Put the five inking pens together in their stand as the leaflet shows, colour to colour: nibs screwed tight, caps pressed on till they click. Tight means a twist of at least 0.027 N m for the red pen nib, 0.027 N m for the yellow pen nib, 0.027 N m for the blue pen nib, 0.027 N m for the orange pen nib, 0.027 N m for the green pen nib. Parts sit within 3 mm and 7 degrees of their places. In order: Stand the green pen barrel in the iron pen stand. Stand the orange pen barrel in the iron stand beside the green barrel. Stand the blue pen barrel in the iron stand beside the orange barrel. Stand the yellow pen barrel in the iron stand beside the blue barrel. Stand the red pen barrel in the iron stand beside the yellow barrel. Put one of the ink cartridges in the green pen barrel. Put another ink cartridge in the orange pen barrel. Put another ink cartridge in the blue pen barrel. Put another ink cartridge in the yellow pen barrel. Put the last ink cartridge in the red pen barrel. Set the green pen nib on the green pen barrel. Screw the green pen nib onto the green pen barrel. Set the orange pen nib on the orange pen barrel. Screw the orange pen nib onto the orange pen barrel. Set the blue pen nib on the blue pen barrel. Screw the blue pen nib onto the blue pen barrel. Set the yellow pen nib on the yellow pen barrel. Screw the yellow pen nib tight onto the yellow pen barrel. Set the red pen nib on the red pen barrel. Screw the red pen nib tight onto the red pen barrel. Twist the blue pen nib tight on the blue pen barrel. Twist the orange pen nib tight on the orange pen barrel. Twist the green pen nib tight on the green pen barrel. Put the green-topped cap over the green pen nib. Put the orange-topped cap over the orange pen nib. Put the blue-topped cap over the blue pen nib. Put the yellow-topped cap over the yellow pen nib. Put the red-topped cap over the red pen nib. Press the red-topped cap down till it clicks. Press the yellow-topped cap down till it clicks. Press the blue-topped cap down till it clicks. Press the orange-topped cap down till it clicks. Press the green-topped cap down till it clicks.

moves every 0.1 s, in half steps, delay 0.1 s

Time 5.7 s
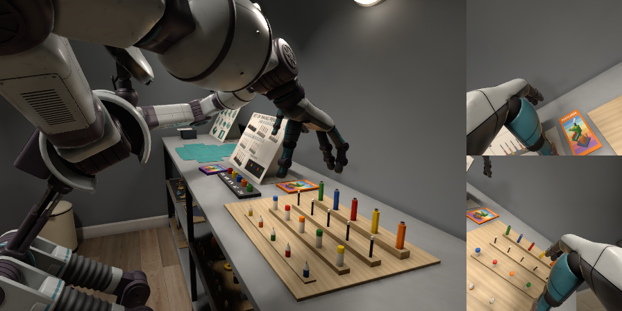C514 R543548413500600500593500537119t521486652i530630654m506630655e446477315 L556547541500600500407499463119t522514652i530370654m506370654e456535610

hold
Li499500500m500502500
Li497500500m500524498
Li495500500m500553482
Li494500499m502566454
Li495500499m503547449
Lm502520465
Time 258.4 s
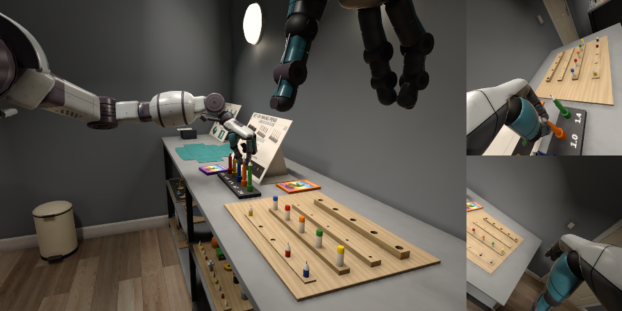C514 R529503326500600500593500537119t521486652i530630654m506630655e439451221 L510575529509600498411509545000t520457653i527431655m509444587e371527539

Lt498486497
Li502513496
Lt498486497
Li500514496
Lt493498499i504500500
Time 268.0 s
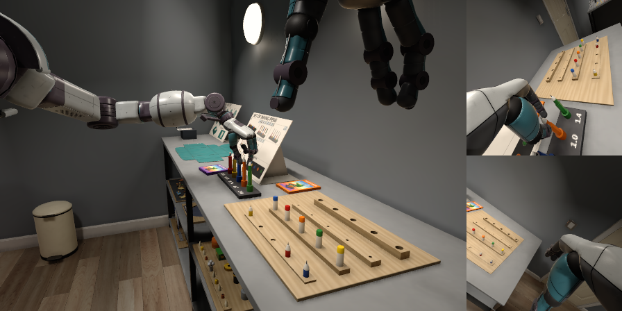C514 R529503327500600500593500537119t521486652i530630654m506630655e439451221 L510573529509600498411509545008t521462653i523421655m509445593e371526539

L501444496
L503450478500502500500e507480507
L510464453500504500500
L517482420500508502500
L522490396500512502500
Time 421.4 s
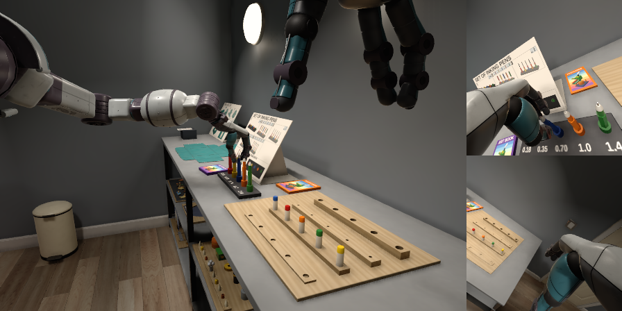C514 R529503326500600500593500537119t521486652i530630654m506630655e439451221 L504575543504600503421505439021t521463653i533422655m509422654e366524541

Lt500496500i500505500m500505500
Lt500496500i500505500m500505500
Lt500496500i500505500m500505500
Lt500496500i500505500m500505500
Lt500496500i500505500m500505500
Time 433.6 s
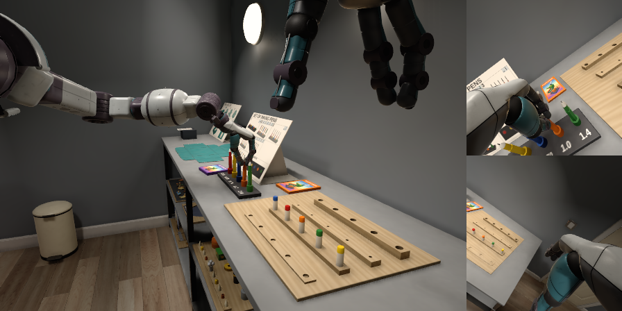C514 R529503326500600500593500537119t521486652i530630654m506630655e439451221 L509575529505600502402505478000t524450653i533430654m509434653e366521541

L502500502500542500500t500484494i499509497m499504498
L502500502500542500500
L500500500500494500500
hold
hold
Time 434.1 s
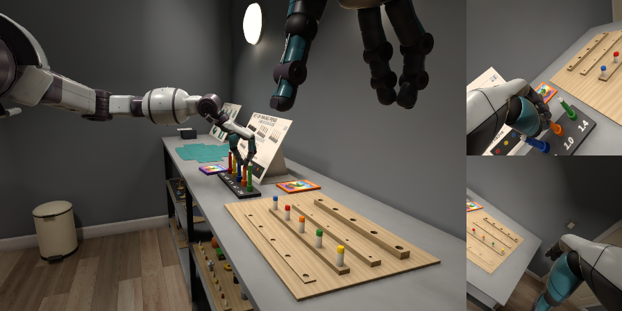C514 R528503327500600500593500537119t521486652i530630654m506630655e439451221 L508575529505600501401505490000t524448652i534432654m508434653e366520542

L502500500500498500500
hold
hold
L500500500
hold
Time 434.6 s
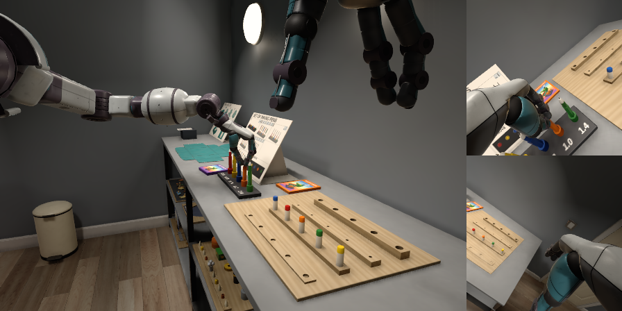C514 R528503326500600500593500537119t521486652i530630654m506630655e439451221 L508575529505600501401505490000t524448652i534433654m508434653e366520542

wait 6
Lm500505498
Lt499490496i498505498m500503498
Lt498502499i499497500m501496500
Lt498513501i501490500m501488501
Lt498516502i501488501m501487502
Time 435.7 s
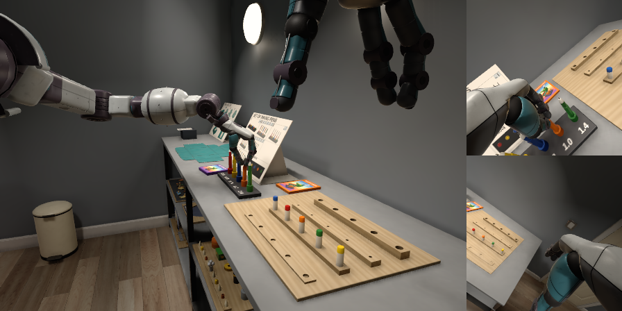C514 R528503326500600500593500537119t521486652i530630654m506630655e439451221 L508575529505600501401505490001t523451652i534429654m509431652e366520542

Lt498514501i500489500m501487502
Li499493500m500491501
Lt500502500i499499500m500498500
Lm500501500
hold
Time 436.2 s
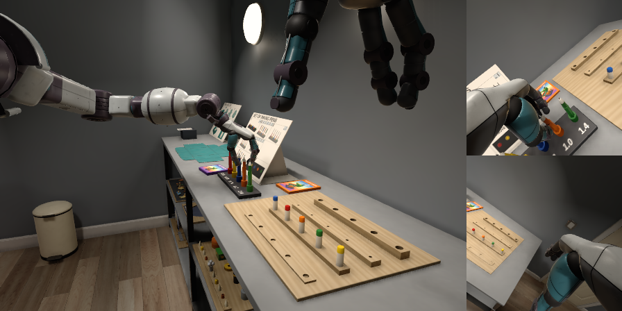C514 R529503326500600500593500537119t521486652i530630654m506630655e439451221 L508575529505600501401505489026t521465653i534419655m509418654e366520542

hold
L500486500
L502470500
L503454496
L506450487500496500500
L513462465500484500500
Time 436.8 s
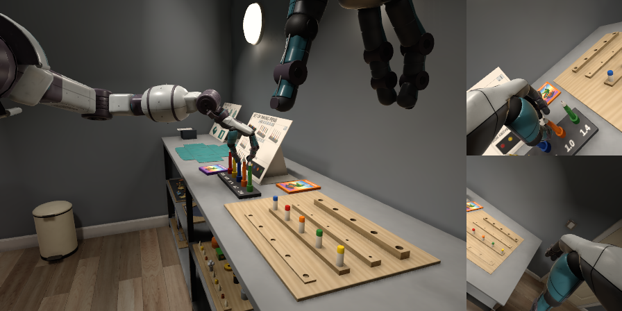C514 R529503327500600500593500537119t521486652i530630654m506630655e439451221 L509569529505600501401505489025t521464653i534419655m509419654e366518542

L522484442500470500500
L526506429500464500500
L525516435500460498500
L514532457500460498500e540530485
L504544482500460500500
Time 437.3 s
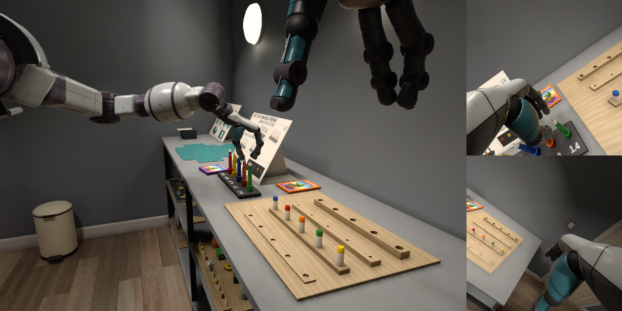C514 R529503326500600500593500537119t521486652i530630654m506630655e439451221 L514568515505600502407505463025t521464653i534419655m509419654e377525539

L500538498500462500500
L500528500500466500500
L500516500500476500500
L500512500502488500500
L500506500502496500500
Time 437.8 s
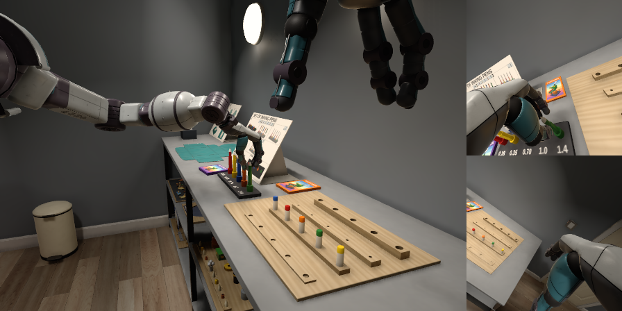C514 R529503327500600500593500537119t521486652i530630654m506630655e439451221 L514575514504600502421505439025t521464653i534419655m509419654e381530537

hold
hold
hold
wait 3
Lt500496500i500503500m500503500
Lt500495500i500505500m500505500
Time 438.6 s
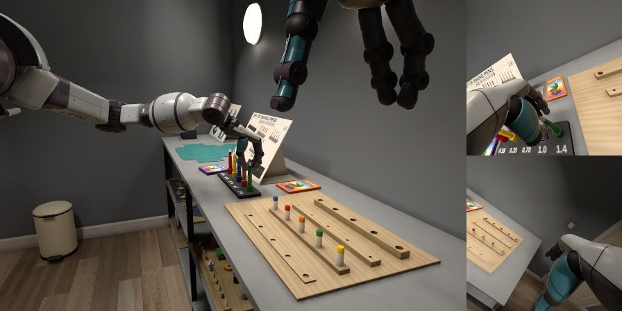C514 R529503326500600500593500537119t521486652i530630654m506630655e439451221 L514575514504600503421505438023t522464653i534420655m509420654e381530537

Lt500495500i500505500
Lt500495500i500505500m500505500
Lt500496500i500505500m500505500
Lt500496500i500505500m500505500
Lt500495500i500505500m500505500
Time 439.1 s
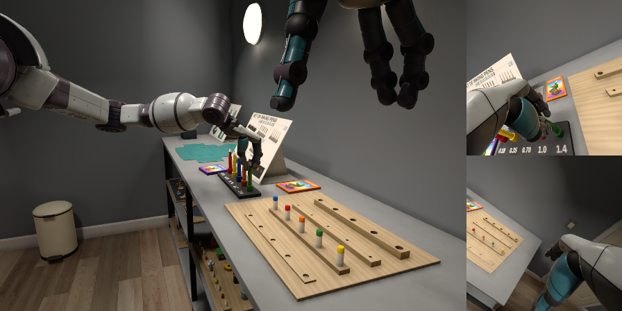C514 R529503326500600500593500537119t521486652i530630654m506630655e439451221 L514575514504600503421505438008t522456653i534428655m509428654e381530537

Lt500495500i500505500m500505500
Lt500495500i500506500m500505500
Lt500496499i499502499m500501499
Lt501490496i499504498m499504497
Lt502483493i498506497m499506496
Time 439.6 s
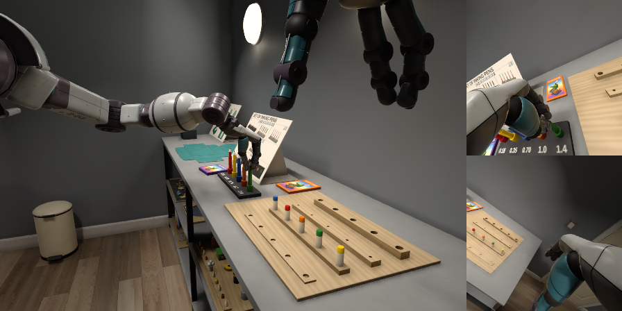C514 R528503326500600500593500537119t521486652i530630654m506630655e439451221 L514575514504600503421505438001t522453654i534432655m509431654e381530537

Lt502483493i498508496m499507496
Lt501490497i498507498m500504499
Li498506498
Lm500503499
hold
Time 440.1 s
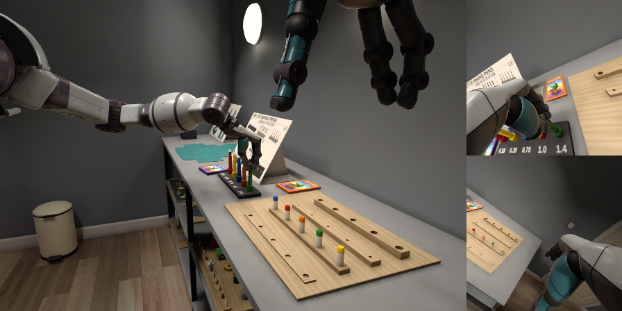C514 R529503326500600500593500537119t521486652i530630654m506630655e439451221 L514576514504600503421505438000t521451653i533431655m509433654e381530537

L500500500500502500500
L500498500500516500500
L500498500500530500500
L500500500500500500500t501488496i499507497
hold
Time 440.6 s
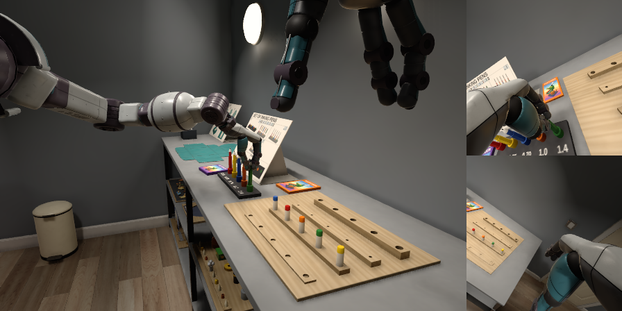C514 R528503327500600500593500537119t521486652i530630654m506630655e439451221 L514575514504600503416505446000t522451653i534431655m509434653e379529537

Lm500503499
hold
hold
Li498507498
Lt501492497i499505498m500501499
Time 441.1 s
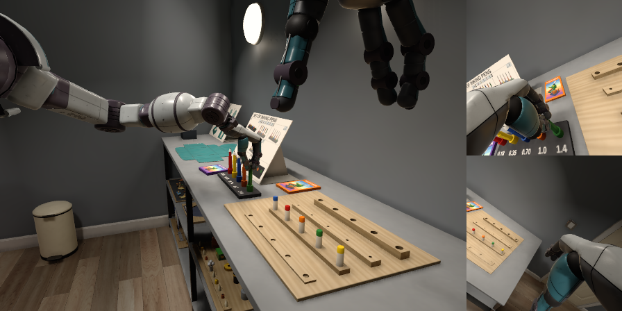C514 R528503327500600500593500537119t521486652i530630654m506630655e439451221 L514576514504600503419505441000t521451653i534431655m509434653e381530537

Lt501501499i499498499m500495500
Lt500511500i501490500m500488501
Lt500513501i500489500m500487501
Lt499512501i500491500m500488501
Lt500506500i499496500m500495500
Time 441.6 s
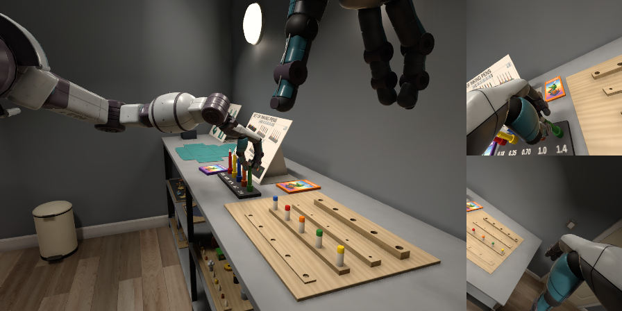C514 R529503326500600500593500537119t521486652i530630654m506630655e439451221 L514576514504600503419505441022t521463653i534420654m509420654e381530537

Lt500502500m500499500
hold
Li500501500
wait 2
L500500500500498500500
L498500500500496500500
L498500500500494500500
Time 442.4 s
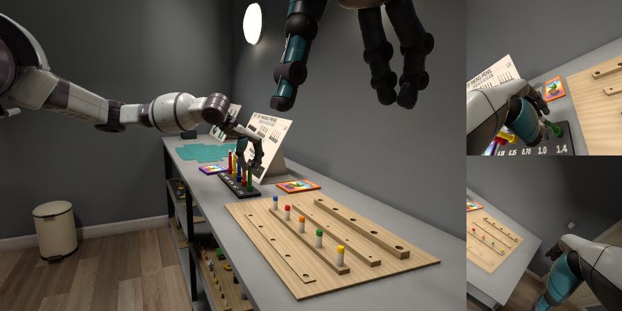C514 R529503326500600500593500537119t521486652i530630654m506630655e439451221 L514576514504600503420505440025t521465653i533420654m509419654e381530537

hold
L500498500
L500498500500498500500
hold
hold
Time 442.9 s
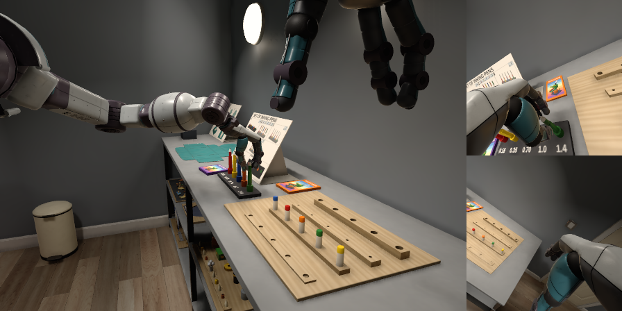C514 R529503326500600500593500537119t521486652i530630654m506630655e439451221 L514575514504600503421505438025t521465653i533420654m509419654e381530536

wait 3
Lt500497500i500502500m500502500
Lt500496500i500504500m500504500
Lt500496500i500504500
Lt500496500i500504500m500504500
Lt500496500i500504500m500504500
Lt500496500i500504500m500504500
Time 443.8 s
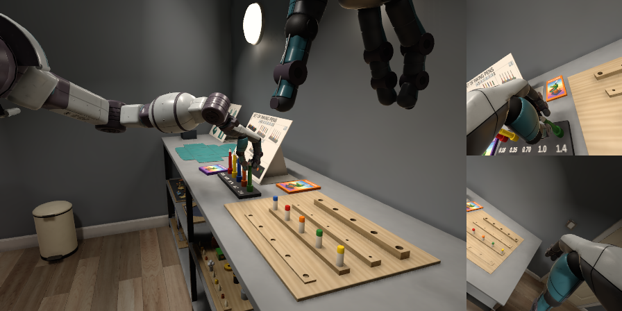C514 R529503326500600500593500537119t521486652i530630654m506630655e439451221 L514575514504600503421505438013t522459653i534426654m509425654e381530536

Lt500496500i500504500m500504500
Lt500496500i500504500m500504500
Lt500496500i500505500m500504500
Lt500496500i500505500m500504500
Lt500501500i500505500m500504500
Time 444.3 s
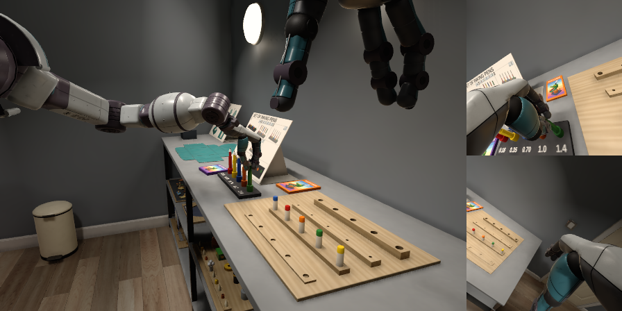C514 R529503326500600500593500537119t521486652i530630654m506630655e439451221 L514575514504600503421505438003t522454653i534432655m509430654e381530536

Lt500497499i500501499m500501499
Lt501489496i499503498m500503498
Lt502482494i498505497m500505497
Lt502483494i498507497m499506497
Li498508497m499507497
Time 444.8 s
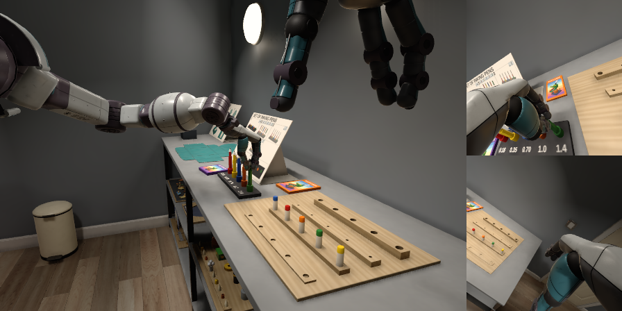C514 R529503327500600500593500537119t521486652i530630654m506630655e439451221 L514575514504600503421505438000t522451652i534432654m509431654e381530536

L500500500t501485495
hold
hold
L500500502500516500500
L500500502500532500500
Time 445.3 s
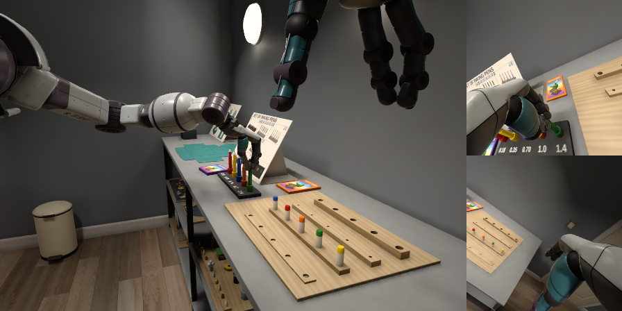C514 R529503326500600500593500537119t521486652i530630654m506630655e439451221 L514575514504600503419505441000t521450652i534432654m508433653e381530537

L497500504500540500500
L498500502500540500500
L500500502500540500500e476476511
L500500502500540500500
L499500504498532500500
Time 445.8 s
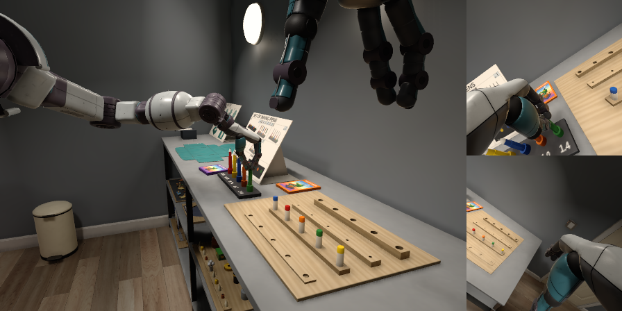C514 R529503326500600500593500537119t521486652i530630654m506630655e439451221 L513575514505600502404505471000t523449652i534432654m508435653e374525539

L500500502498522500500
L500500502500514500500
L500500502500512500500
L500500502500514500500
L500500502500516500500
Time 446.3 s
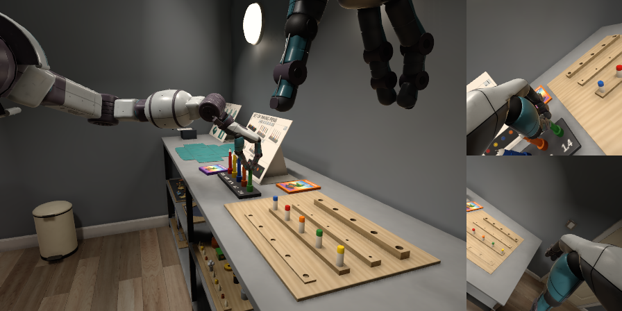C514 R529503326500600500593500537119t521486652i530630654m506630655e439451221 L513575514505600501401505486000t524449652i534432654m508435652e373524540

L502500500500524500500
L502500500500532500500
L502500502500528500500
L500500502498520500500
L500500500498516500500
